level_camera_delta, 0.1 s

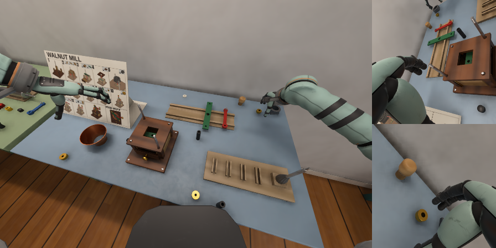R 373 427 415, 2 100 -1, 22 1 98, 72, tips 13 -3 104, 17 82 105, 4 82 105. L -299 273 255, 0 100 0, -86 0 -51, 81, tips 13 27 93, 17 -105 94, 3 -106 95. Base. Head 0 43. Camera 514, 0 80 60, 100 0 0

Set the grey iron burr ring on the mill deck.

R537512520501499501501t500501500i500500500m500500500 L499500500t500500500m500500500 B500500500
